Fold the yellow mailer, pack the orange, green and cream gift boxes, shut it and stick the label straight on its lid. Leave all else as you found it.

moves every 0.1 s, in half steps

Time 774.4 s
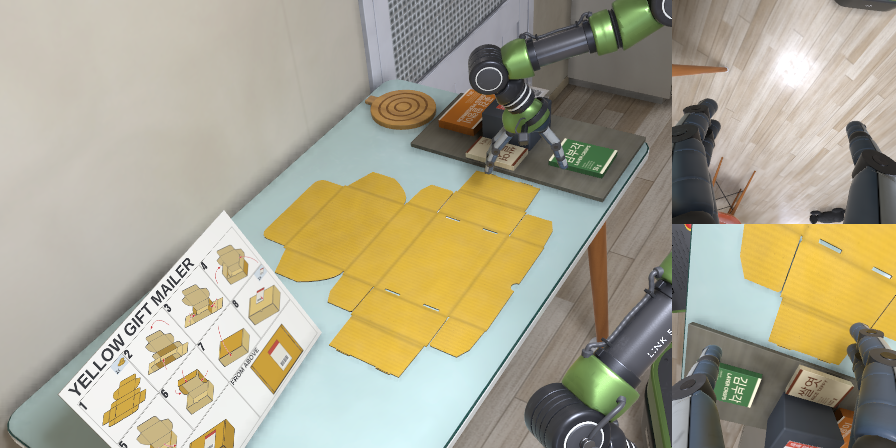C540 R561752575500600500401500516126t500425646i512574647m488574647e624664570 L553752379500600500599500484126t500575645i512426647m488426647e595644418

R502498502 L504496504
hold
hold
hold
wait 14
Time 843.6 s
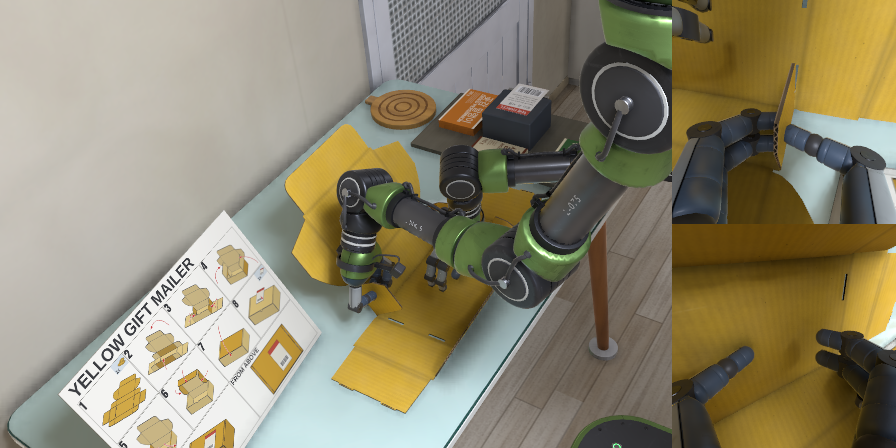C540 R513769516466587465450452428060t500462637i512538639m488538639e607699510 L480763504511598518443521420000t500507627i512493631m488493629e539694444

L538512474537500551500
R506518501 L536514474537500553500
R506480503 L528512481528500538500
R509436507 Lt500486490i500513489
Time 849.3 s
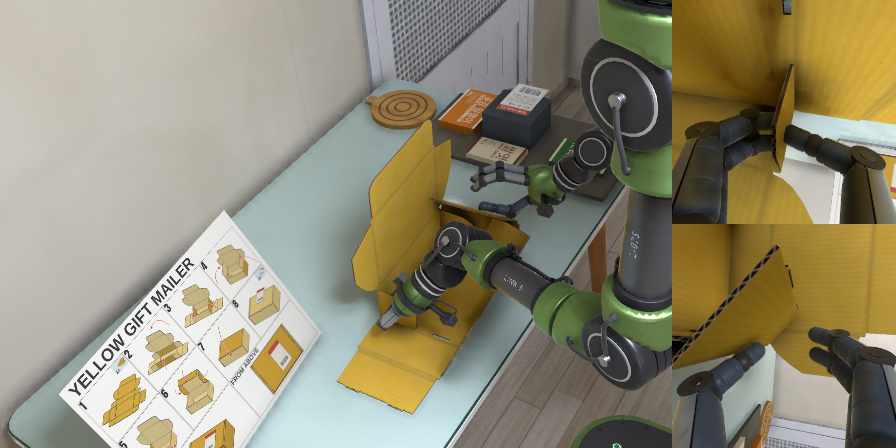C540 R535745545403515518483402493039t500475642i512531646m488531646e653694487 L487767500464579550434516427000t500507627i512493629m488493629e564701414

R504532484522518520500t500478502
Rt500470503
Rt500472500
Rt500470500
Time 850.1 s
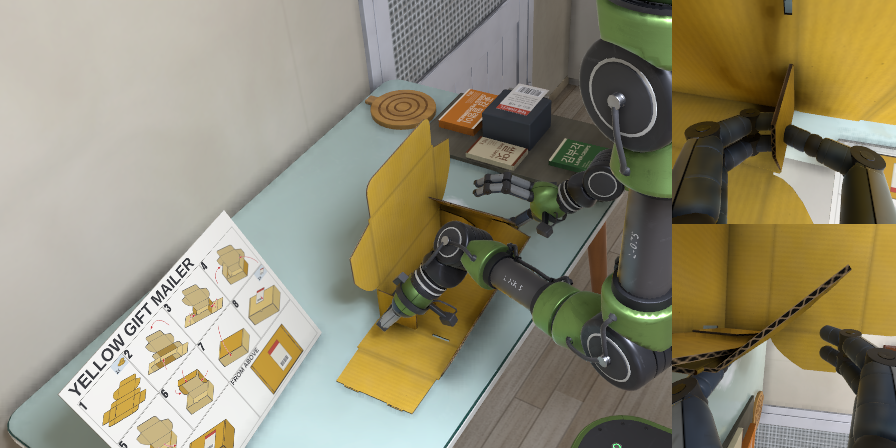C540 R536748543403507524489402486081t500446645i512544647m488545647e658693490 L487767500464579550434516427000t500507627i512493629m488493629e564701414

R500502500500502500500
R504504496504508502500t500507500
R507508489506516503500t500505500
R511510485511520505500t500504500
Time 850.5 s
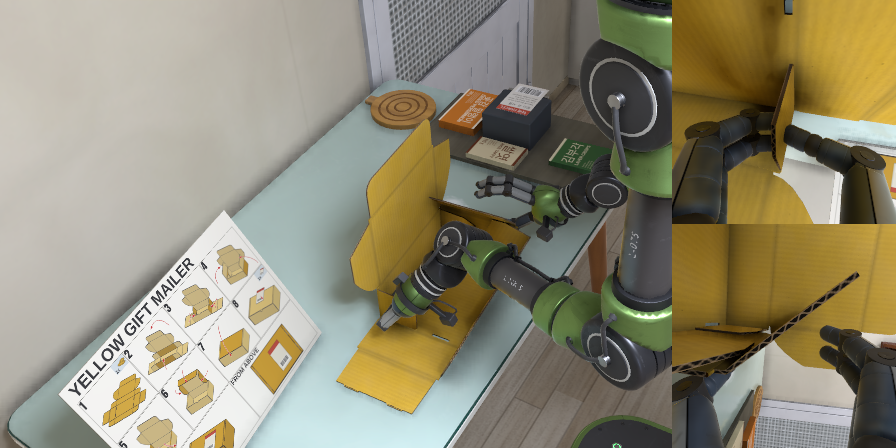C540 R537749542405506529489402484073t500454645i512544647m488545647e660693491 L487767500464579550434516427000t500507627i512493629m488493629e564701414

R510512483511522507500t500502500i500499500m500499500
R507512485513524509500t500501500i500499500
R503512488515526511500t500501499i500499499
R493508495515524511500t500502500i500498500m500498500
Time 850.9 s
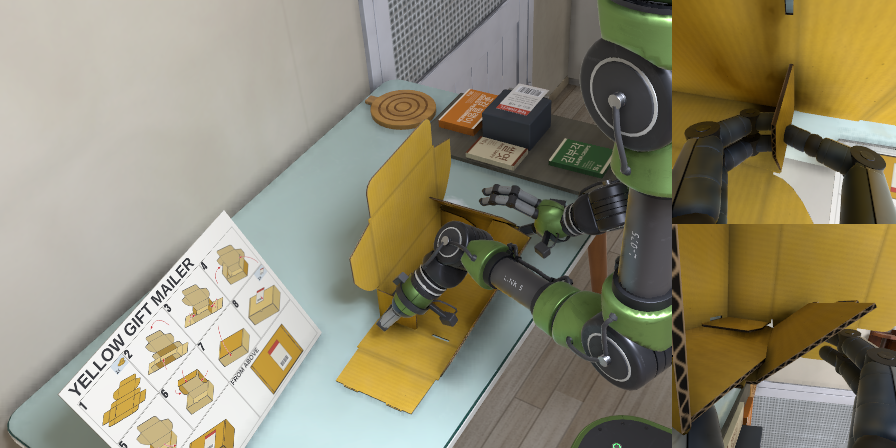C540 R538751540409499542491403478070t500457645i512543646m488544647e662693501 L487767500464579550434516427000t500507627i512493629m488493629e564701414

R484508504511516507500t500509499i500493500m500492500
R477510510506510503500t500517497i500487498m500486498
R473510515504504500500t500526494i500480497m500479497 Lt500490496i500517485
R473510515504502498500t500519495i500486497m500486498
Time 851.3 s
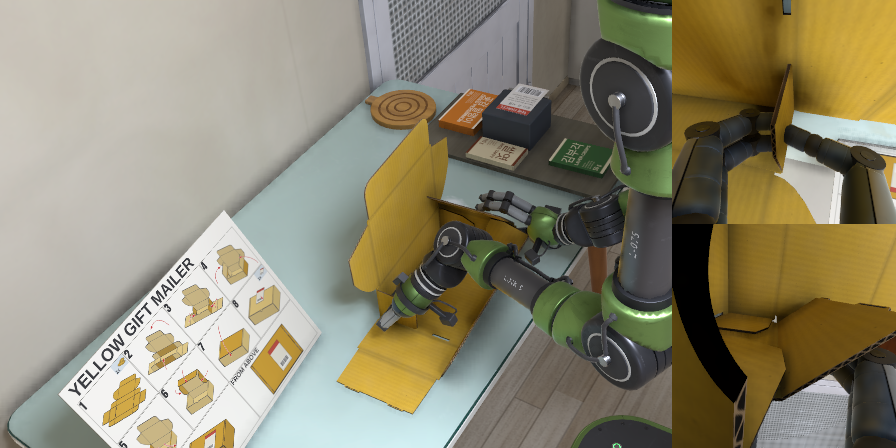C540 R535753542412495547491404474038t500474642i512529645m488528645e658695504 L487767500464579550434516427000t500507627i512493629m488494629e564701414

R473508517t500516493i500488495m500488496
R475508514t500510494i500491495m500493496
R475506512502500500500
R481504508t500510486i500484481m500486480
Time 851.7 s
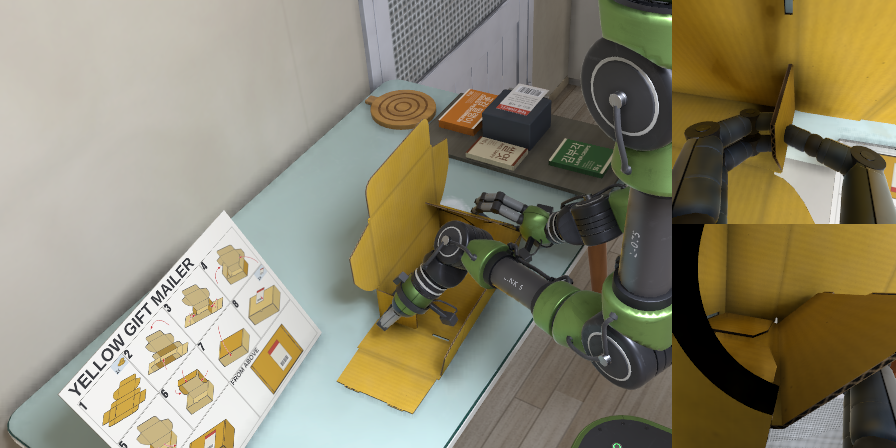C540 R533754544412496547490404473019t500484636i512521640m488519641e654696504 L487767500464579550434516427000t500507627i512493629m488494629e564701414

R484504506504502500500t500508485i500489485m500491484
Rt500511490i500484489m500487489
Rt500512497i500486497m500491500
Rt500509501i500488500m500494503
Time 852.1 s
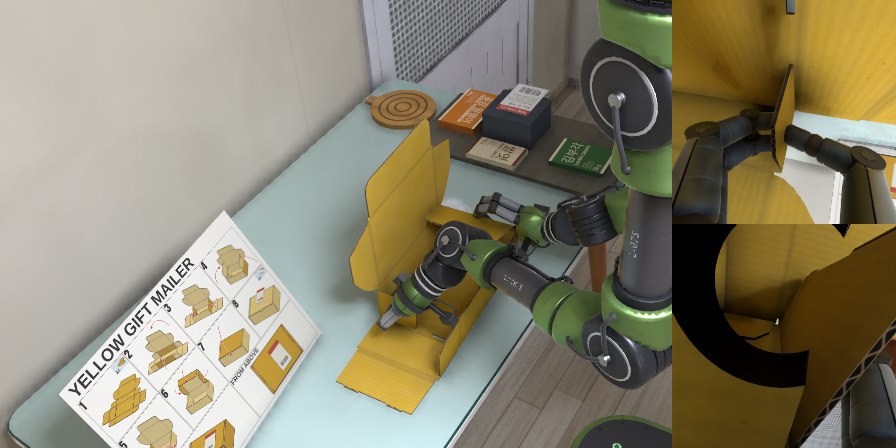C540 R532754545412496548489405472000t500492627i512512631m488504628e652697504 L487767500464579550434516427000t500507627i512493629m488494629e564701414

Rt500506501i500490499m500498502
hold
R494500499500500500500t500502500i500493497m500501501 L500514498498502496500
Rt500501500 L498508500495502492500
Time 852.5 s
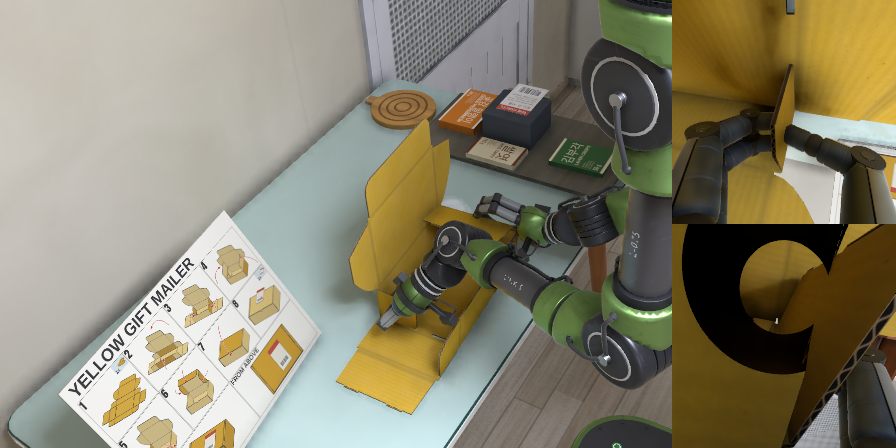C540 R532754545412495548490405472000t500494629i512511633m488505630e653697504 L487767500464579550434516427000t500507627i512493629m488494629e564701414

L496500502493502491500
L494496505493500489500
R494502499506502495500i500494498 L494494505495500490500
R494502497525504484500m500501500
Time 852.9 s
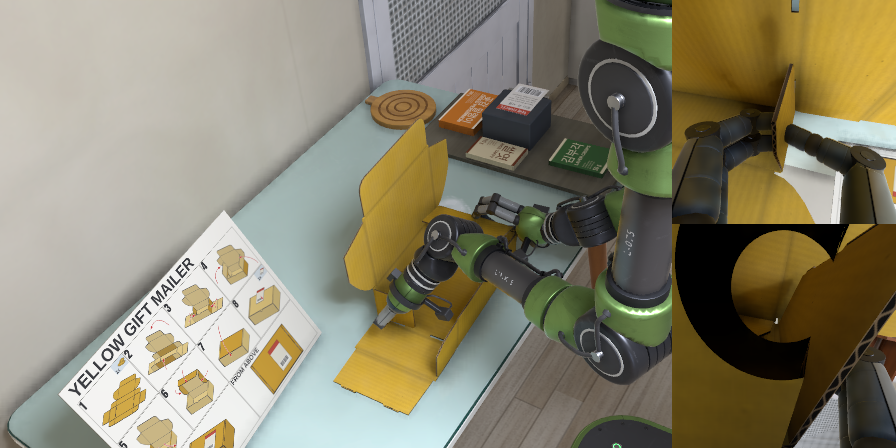C540 R531754544412496548488405470000t500494629i512510633m488505630e653697504 L486766500469582547435517426000t500507628i512493629m488494629e562701416

R491502493543504470500
R489504489557506462500 L502498500498502498500
R489508489558506460500
R489514491552504459500i500494497
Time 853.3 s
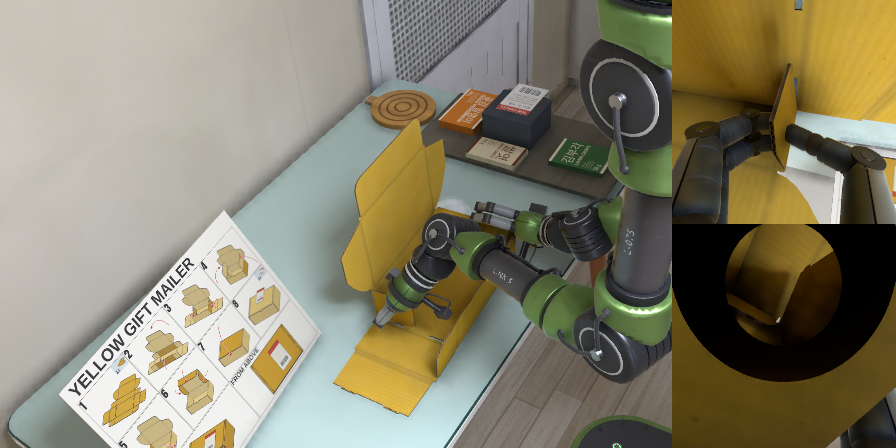C540 R530754543413499549470423444000t500494629i512511633m488506630e649698507 L486766500469583546435517426000t500508629i512493629m488495630e562701417

R489518493542500458500t500499500i500495497m500501500
R491526495532494453500t500492501i500502498m500508501
R494532497521490450500t500494501i500499498m500504501
R498540498515488444500t500485502i500508498m500513501
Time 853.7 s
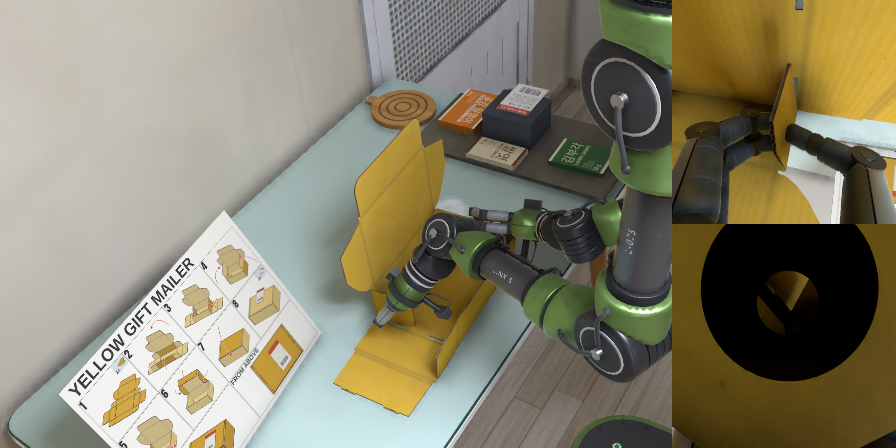C540 R529755543412512547455445430001t500494626i512515633m488511631e646698508 L486765500469583546435517426000t500508629i512493629m488495630e562700417

R502546498513486443500t500490503i500500498m500504500
R506552497513488445500t500480504i500508497m500511499 L502502504
R512556499511490447500t500481507i500501498m500502500
R498502502500500500500t500482509i500496498m500498500 L498502502500500500500
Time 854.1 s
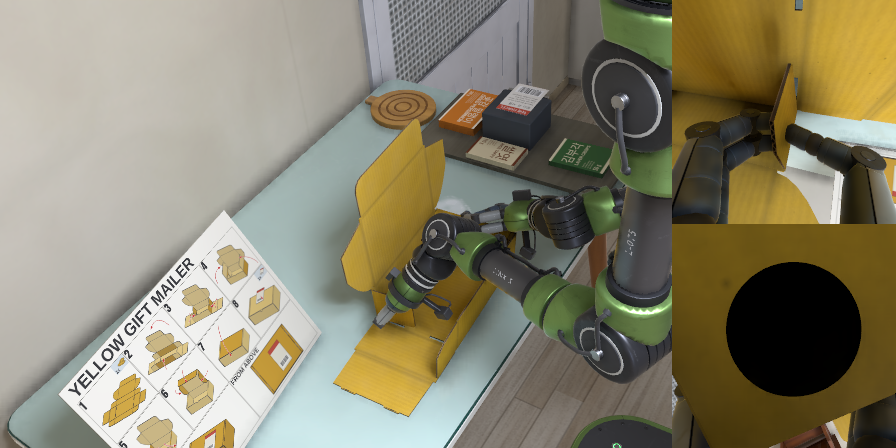C540 R527755542415532542448464423011t500492622i512521630m488519631e645698508 L486766500469583547435517426000t500508629i512493629m488495630e562700417

R500502502495502513500t500482510i500493499
R500502504496504516500t500481511i500492499
Rt500491505i500495500 Lm500511492
R502500502t500503500i500496500 L502502500
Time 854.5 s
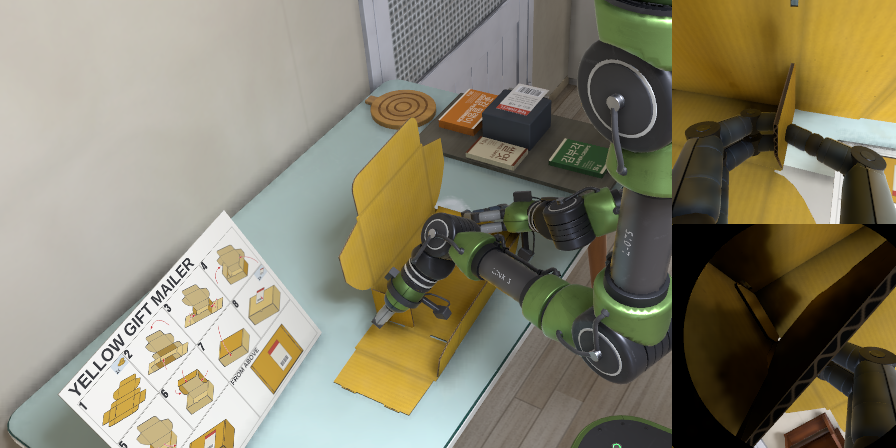C540 R527755543414527543450458424024t500474633i512515630m488514631e646699507 L486765500469583546435517426000t500508628i512494629m488494630e562701417

Rt500504497i500499500
R506506499499502508500t500504496m500499499
R514518499494508525500t500501497i500503500m500504500
R520524498490514541500t500500498i500506500m500507500
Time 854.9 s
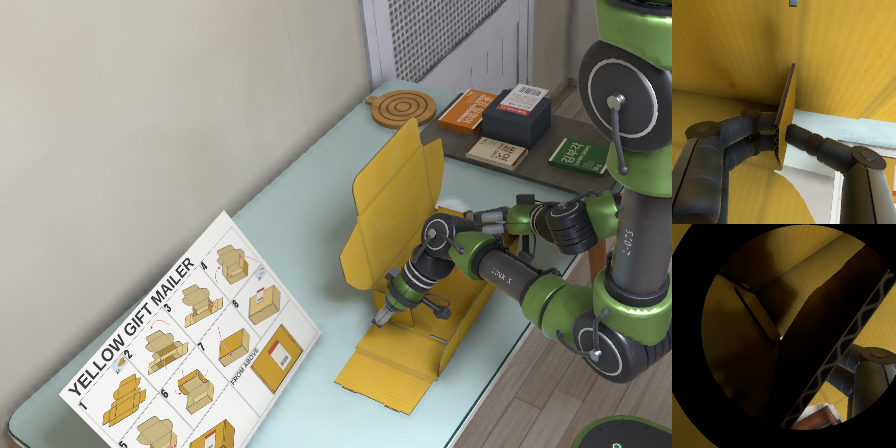C540 R528757543413521544451453426022t500477630i512517631m488515630e646699508 L486765500469583547435517426000t500508628i512494628m488494630e562701417

R518514498484516548500t500493500i500513500m500515500
R514502499481514548500t500496500i500508500m500509500
R508500501477512550500t500492500i500512499m500511500 Lt500488494i500515486
R506498503471510553500i500509499m500506500
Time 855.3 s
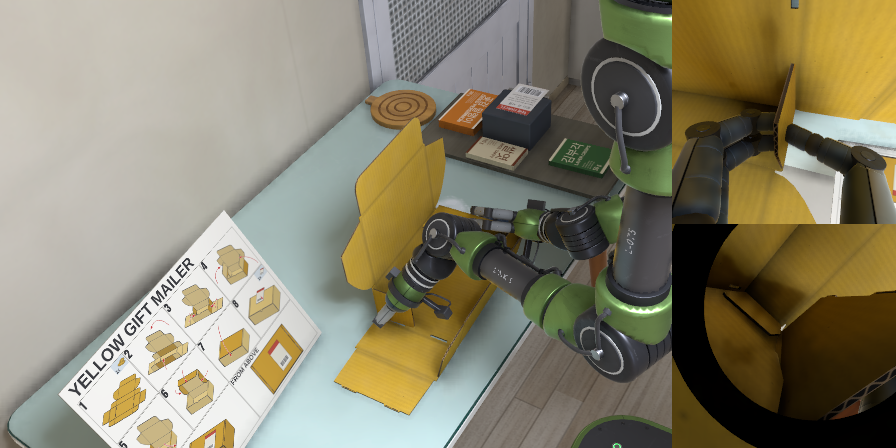C540 R531755543412508547461432438041t500471629i512529631m488528631e648698508 L486765500469583547435517426000t500508628i512494629m488494630e562701417

R505500508463506552500i500508499
R505500510462506546500i500504500
R503502508475504533500i500499500
Ri500497500
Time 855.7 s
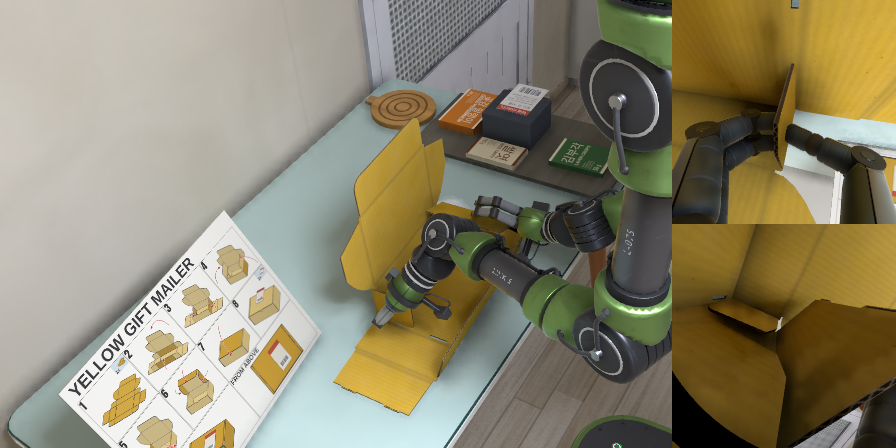C540 R532755544412500547476414455048t500468629i512534630m488531631e651697506 L486766500469583546435517426000t500508628i512494629m488494630e562701417

Ri500496500
R496500498503504506500
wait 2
Li500515487m500512491
R494500499
R487500495505506508500
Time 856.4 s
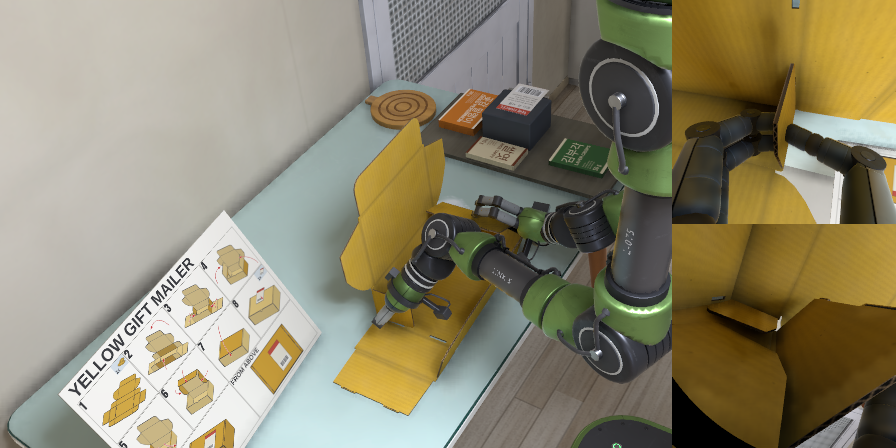C540 R532755544412499547477413456046t500468629i512531630m488531631e652697506 L486766500469583546435517426000t500508628i512493629m488494630e562701417

R483502492512508503500
R481502488531510491500
R485504489541510484500t500501500
R487504491535510489500
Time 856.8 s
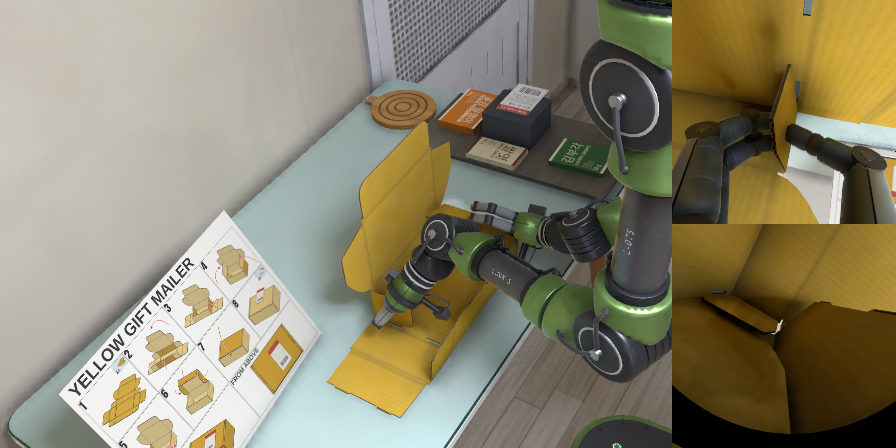C540 R530755543413499549470423444046t500468629i512531630m488531631e648698507 L485766500469583546435517426000t500508629i512493630m488495629e562701417

R491502495
hold
hold
hold
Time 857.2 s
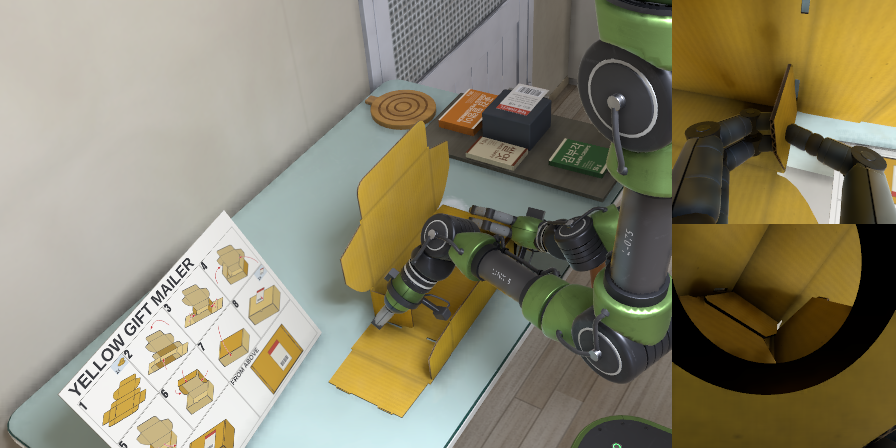C540 R529755542414497551468426441046t500468629i512531630m488531631e645699508 L486766500469583546435517426000t500508629i512493629m488495629e562701417

R496504498513502489500i500500501
R494510499524500474500
R494516499526498459500t500504499i500498500m500497500
R494516501522494458500t500505498i500496499m500496499
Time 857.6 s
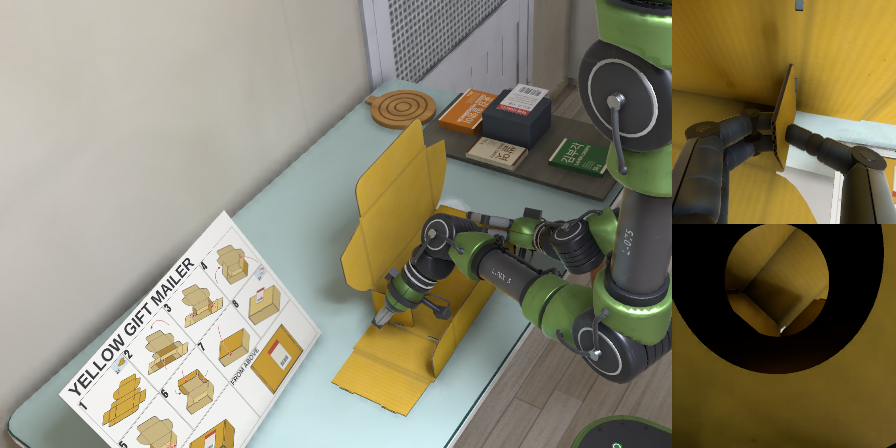C540 R528757542414505550457439433044t500470629i512531631m488530631e643699508 L486766500469583546435517426000t500508628i512493629m488495629e562701417

R498512500513494469500t500505498
Rt500505499i500495499m500495499
hold
Rt500502500m500498500
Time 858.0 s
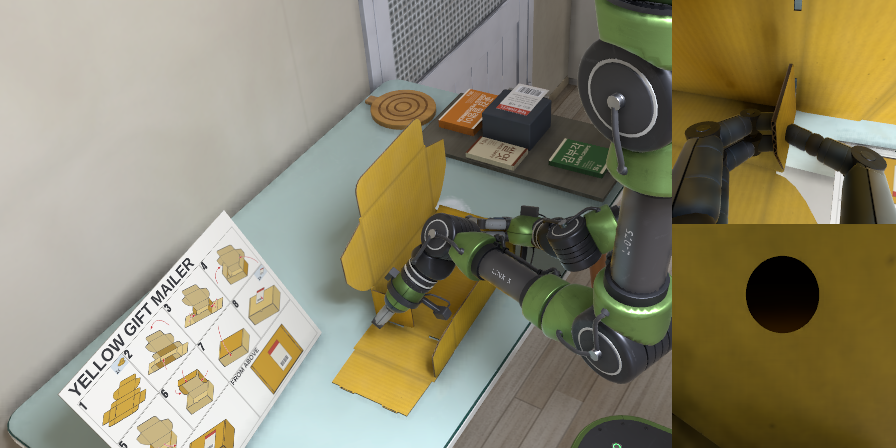C540 R528759542413512548453447429036t500473628i512528631m488525630e643699508 L486766500469583546435517426000t500508628i512493629m488495629e562701417

Rt500501500
hold
R502504498503498490500i500499500
R502510498505492471500t500501500i500501500
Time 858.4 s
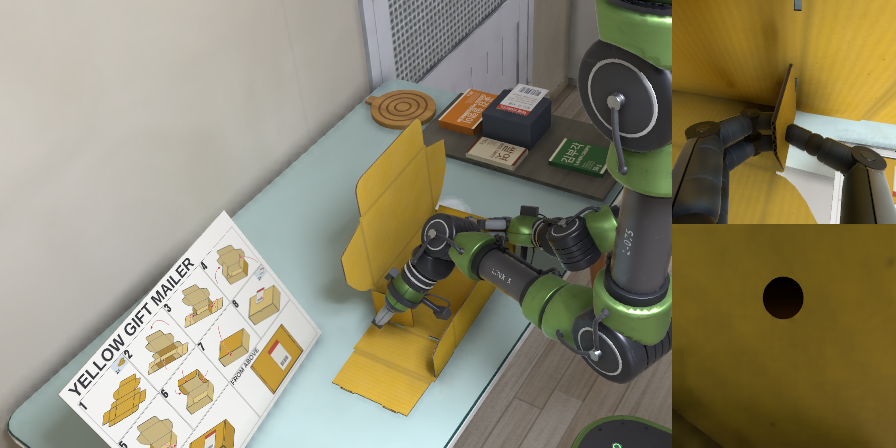C540 R528759542413514548452449429036t500473629i512528631m488525630e643699508 L486766500469583546435517426000t500508628i512493629m488495629e562701417

R504516500508490457500i500498499m500499500
R504518502510490453500t500506498i500494498m500496499
R504516502508492461500t500510496i500490497m500493498
R502512502506496475500t500510495i500489496m500493497
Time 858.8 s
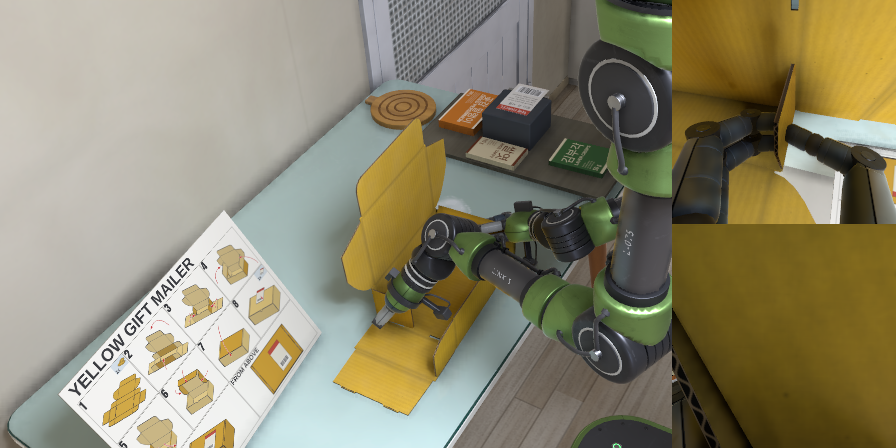C540 R528762542417533544446465424029t500479627i512528631m488521629e643699508 L486766500469583546435517426000t500508628i512494629m488494630e562701417

Rt500507497i500489496m500494498
Rt500504499i500491497m500497500
Rt500501501i500493499m500500502
Rt500500502i500496500m500502502
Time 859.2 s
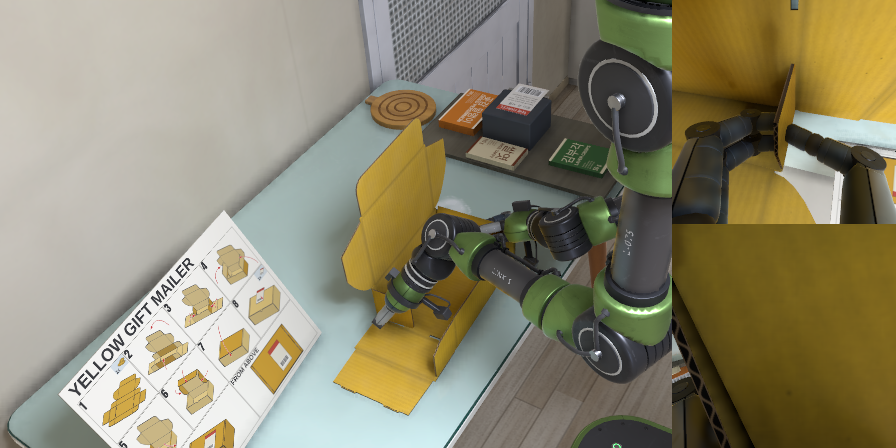C540 R528762542418536545444467424024t500480627i512524630m488517628e642699508 L486766500469583546435517426000t500508628i512494629m488494630e562701417

R502502502502498498500 Li500515488
R502506502505496485500t500500501
R502510504507494471500t500503499i500495499m500499500
R502514504506492459500t500506497i500492497m500496499
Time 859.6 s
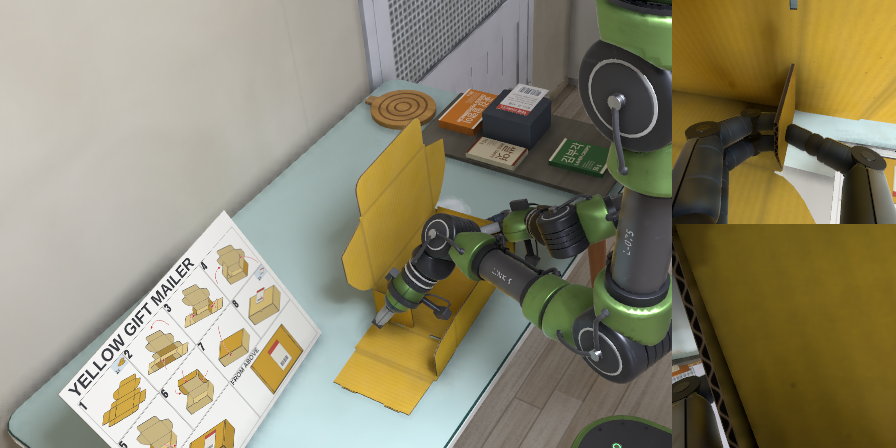C540 R529764542421543544443475422023t500481628i512523631m488518629e641699508 L486766500469583546435517426000t500508628i512494629m488494630e562701417

R503514506506492455500t500511494i500489496m500492497
R503516506504494457500t500514491i500486493m500489495
R505516506502494462500t500511493i500489495
R504516504500494462500t500512494i500491497m500488495
